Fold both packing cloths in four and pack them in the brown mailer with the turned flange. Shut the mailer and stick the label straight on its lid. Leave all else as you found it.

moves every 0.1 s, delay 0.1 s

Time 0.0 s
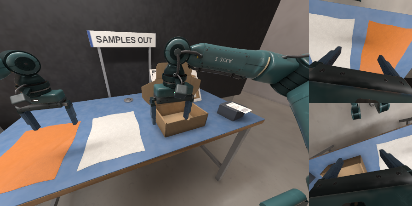C528 R512560319500600500403500476110e585517305 L409566319501600500403501476110e378522251 E486528

hold
E507510
E523533
E542561
E554577
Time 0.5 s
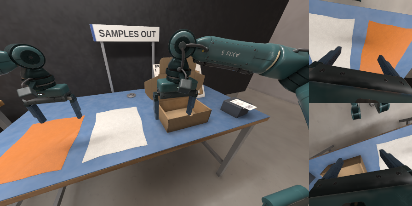C532 R517558318500600500402500481110e589515301 L414564324501600500402501480110e380520257 E488532

E550571
hold
hold
hold
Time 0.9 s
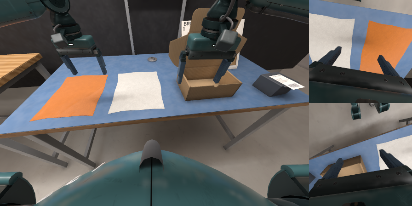C548 R535551315500600500400500500110e602508285 L434557340501600500400501499110e388513281 E499548

hold
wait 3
R500499500 L500499500
R500496500e500496500 L500496500e500496500
R500489500e500489500 L500489500e500489500
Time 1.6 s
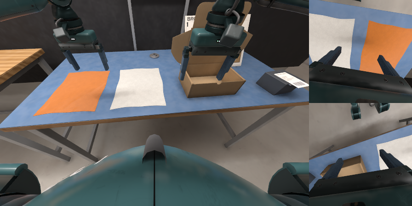C548 R536551315500600500400500501110e603508284 L435556341501600500400501500110e389512282 E500549

R500482500e500482500 L500482500e500482500
R500477500e500478500 L500477500e500478500
R500473500e499476500 L500473500e501476500
R500475500e499477500 L500475500e501477500
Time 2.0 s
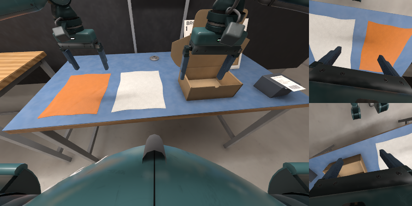C548 R536550315500600500400500501110e603508284 L435556341501600500400501500110e389512282 E500549

R500478500e500478500 L500477500e500479500
R500478500e500478500 L500478500e500478500
R500477500e500478500 L500478500e500478500
R500479500e500479500 L500480500e500479500
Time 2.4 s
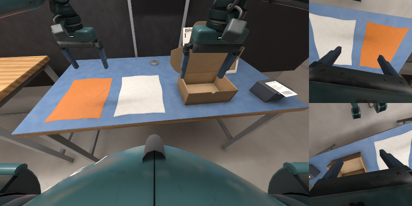C548 R536549315500600500400500501110e603507284 L435555341501600500400501500110e389512282 E500549

R500481500e500480500 L500481500e500480500
R500481500e500480500 L500481500e500480500
R500479500e500479500 L500479500e500479500
R500479500e500479500 L500479500e500479500
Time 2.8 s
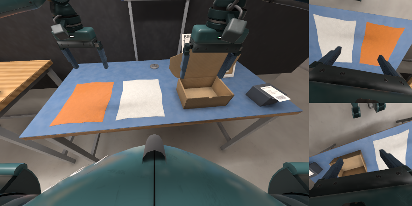C548 R536549315500600500400500501110e603507284 L435555341501600500400501500110e389512282 E500549

R500480500e500480500 L500480500e500479500
R500481500e500480500 L500480500e500480500
R500483500e501481500 L500483500e499481500
R500489500e501485500 L500489500e499485500
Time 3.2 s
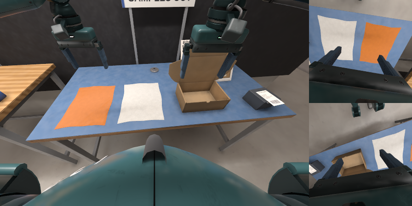C548 R536549315500600500400500501110e603507284 L435555341501600500400501500110e389512282 E500549

hold
hold
hold
hold
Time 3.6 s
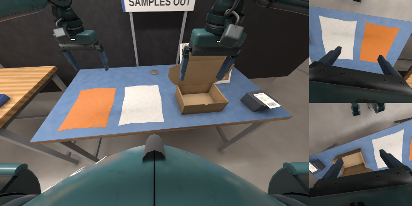C548 R536551315500600499400500501110e603508284 L435557341501600500400501500110e389512282 E500549

hold
R500499500
B502504501
B505509503
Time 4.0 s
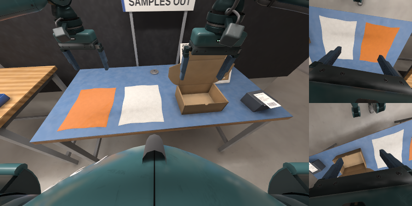C548 R536550315500600500400500501110e603508284 L435556341501600500400501500110e389512282 E500549

B509515504
B512521506
B515526507
B517530508
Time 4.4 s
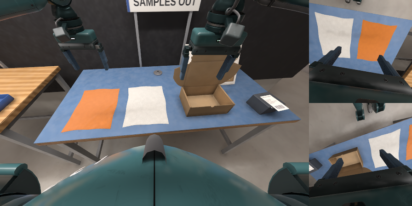C548 R536550315500600500400500501110e604507283 L435556341500600500400500500110e390512282 E500549

B519533509
B520535510
B521537511
B521537511
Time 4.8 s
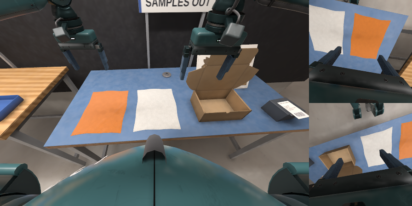C548 R536550315500600500400500501110e605507283 L435556341501600500400501500110e391512282 E500549

B521537511
B521536510
B519534509
B518531509
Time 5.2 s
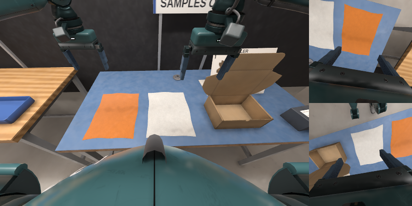C548 R536550315500600500400500501110e605507283 L435556341501600500400501500110e391512282 E500549

B515527508
B513522506
B510517505
B507511503
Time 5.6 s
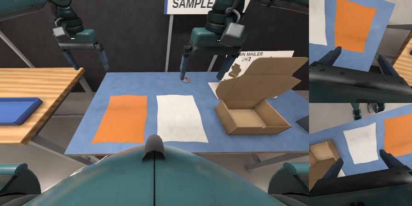C548 R536550315500600500400500501110e604507283 L435556341501600500400501500110e390512282 E500549

B503506502
hold
hold
hold
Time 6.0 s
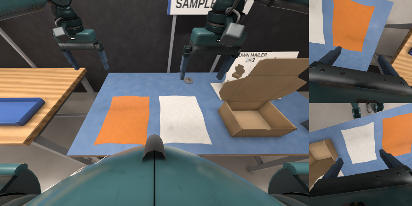C548 R536550315500600500400500501110e603507284 L435556341501600500400501500110e389512282 E500549

hold
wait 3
R498501499500500501500
R495502498498501503500
R491503496497502505500
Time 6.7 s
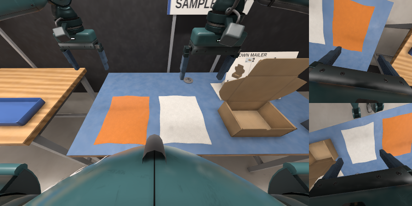C548 R535551315499600500400499501110e603508284 L435556341501600500400501500110e389512282 E500549

R486503494496502507500e500502501
R482504492494503509500e500502501
R477504490492505512500e501503501
R473503488490506515500e501506502
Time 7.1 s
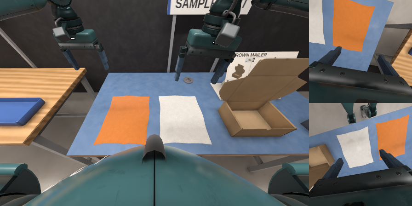C548 R530552313490599494401490505110e603509285 L435556341501600500400501500110e389512282 E500549

R469501486488508517500e502507502
R466498486486510518500e501508503
R463495486484512519500e501508503
R461490487482514521500e502510503
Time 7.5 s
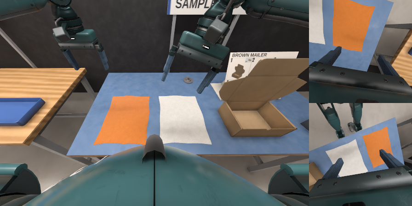C548 R517552307466592480407470519110e603511286 L435556341501600500400501500110e389512282 E500549

R459485488479516522500e502511503
R460480493476518523500e502512503
R461475499473521523500e502513503
R463471507470524522500e502513503
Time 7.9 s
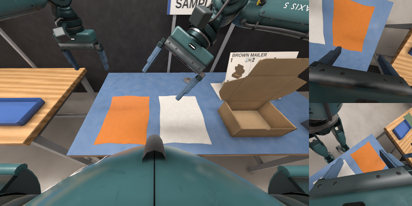C548 R501547303435569468427454550110e603515287 L435556341501600500400501500110e389512282 E500549

R467470515467526521500e502514503
R473471525464528520500e503515502
R479474535461530519500e503516502
R486479546458531518500e503517502
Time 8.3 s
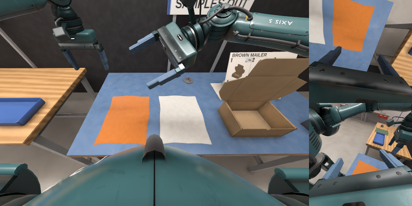C548 R487535309408531475465471589110e604520289 L435556341501600500400501500110e389512282 E500549

R494489555456533516500e502517502
R502503561454534514500e503517501
R510518563452534512500e502516501
R518534562450535510500
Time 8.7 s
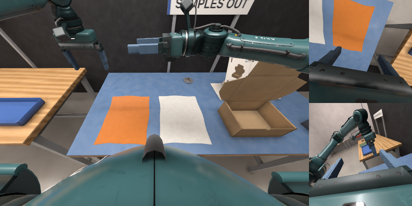C548 R484530330401503511511528595110e605527289 L435556341501600500400501500110e389512282 E500549

R525550556449535507500
R531564547448535505500e503516499
R536575535449535502500e503519499
R538581521453533497500e502518500
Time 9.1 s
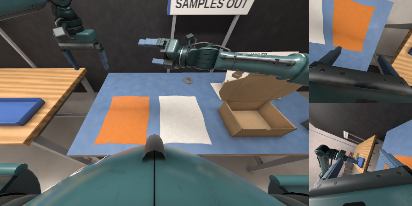C548 R493549353416517552541583538110e606533290 L435556341501600500400501500110e389512282 E500549

R538576508460529492500e499515501
R536567499468525487500e496514503
R534555494475520483500e493511505
R533545491479515480500e492509506
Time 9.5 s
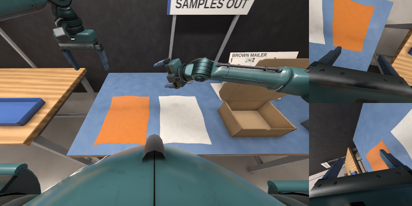C548 R509581357446558561550580468110e605540290 L435556341501600500400501500110e389512282 E500549

R531536489482511479500e490509507
R526532486482510479500e487510509
R515528485481512483500e478512514
R497525488480516489500e467516519
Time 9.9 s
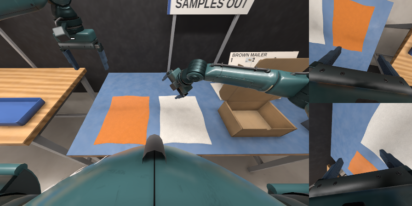C548 R522597352477585548560551438110e601544293 L435556341501600500400501500110e389512282 E500549

R479521493482518496500e459516521
R467517496486519500500e457514519
R464514496489519502500e458514515
R464513493490518502500
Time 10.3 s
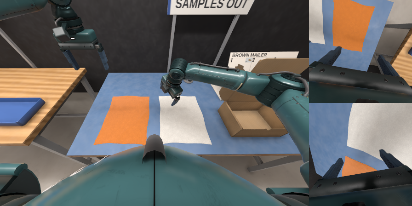C548 R516606349495596528545527415110e586550300 L435556341501600500400501500110e389512282 E500549

R465511491490516502500
R467510489491515502500
R470508488492514501500
R473508487492512501500
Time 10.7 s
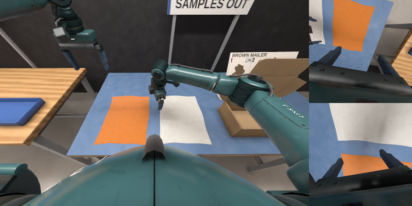C548 R501611345498599515523516404110e570555304 L435556341501600500400501500110e389512282 E500549

R476507487493510500500e475510500
R479506489494509500500e478510499
R482504489495508500500
R486503491495506500500
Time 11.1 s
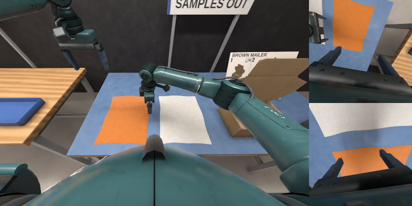C548 R491613340499600506507506400110e559559305 L435556341501600500400501500110e389512282 E500549

R490502493496504500500
R493502495498503499500
R496501497499502499500
hold
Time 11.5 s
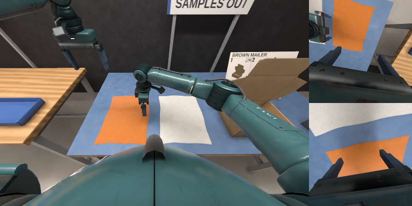C548 R486614337500600500500500400110e554560305 L435556341501600500400501500110e389512282 E500549

hold
R500500500500500501460 L499510499500512500460
R500500500500500501460 L498522498500525500460
R500500500500500500460 L497535498500531500460
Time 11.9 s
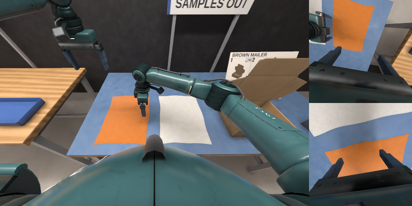C548 R486614337500600500499500400104e553560305 L435557341501600500400501506109e389513282 E500549

R500500500500500500460 L496541498500531500460
R500500500500500500460 L496545497500532500460e492517498
R500500500500500500463 L496546496500532500460e493516498
L496546496500531500467
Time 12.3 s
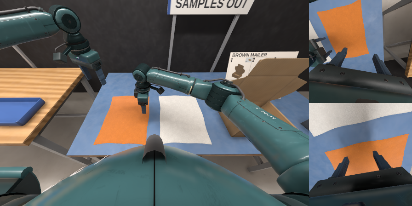C548 R486614337500600500499500400068e554560305 L434574340501600500413501549073e386520282 E500549

L496546496500530500500
L496545497500531500500
L496545497500531500500
L496545497500531500500e500515502
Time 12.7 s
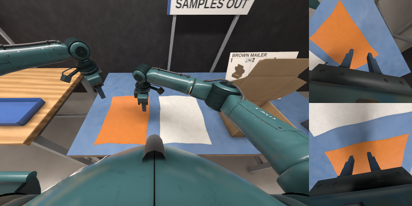C548 R486615337500600500499500400040e554560305 L432593339501600500443501582040e384529282 E500549

L496544497500531500500
L497537498501531500500
L497527498501529500500
L498514499500519500500
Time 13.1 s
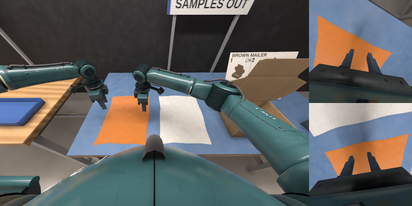C548 R486615336500600500499500400040e554560305 L431611337500600500484500599040e384535282 E500549

L499505499
hold
hold
R500515501 L500514501
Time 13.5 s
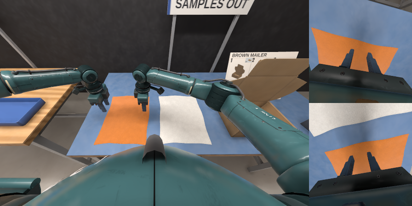C548 R486615337500600500499500400040e554560305 L430615337500600500501500600040e383537282 E500549

R501530501 L501529502500501500500
R502538501 L501537503
R501536501 L500535503e508513507
R501529501501501500500 L499528501e506509505
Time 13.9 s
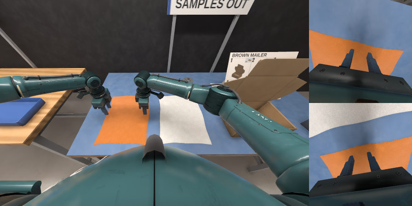C548 R486624337500600500499500400040e553564303 L431624338500600499502501600040e385541284 E500549

R500520500 L500520500
R500510500 L500511500
L500508499
hold
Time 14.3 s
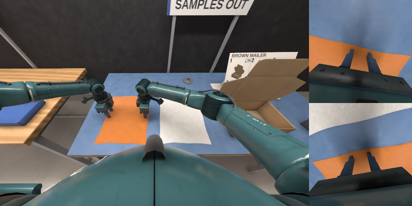C548 R486633338500600501498501400040e551568302 L430632339500600500502500600040e387544287 E500549

L500508499500500500500
hold
hold
L500506499
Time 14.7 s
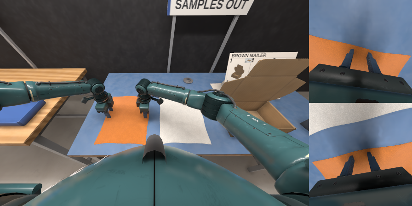C548 R486633337500600500498500400040e551568302 L430632339500600500502500600040e387544287 E500549

R500504500500500500490 L500504499500500500490
hold
hold
hold
R501503501500500500490 L499504500500500499490
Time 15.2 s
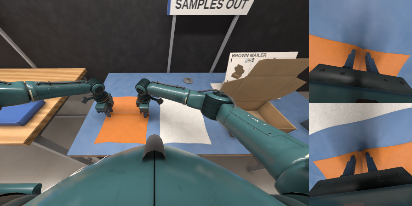C548 R486632337500600500498500400030e551568302 L430632339500600500502500600030e387544286 E500549

hold
hold
hold
R501503501500500500490 L499504499499500500490
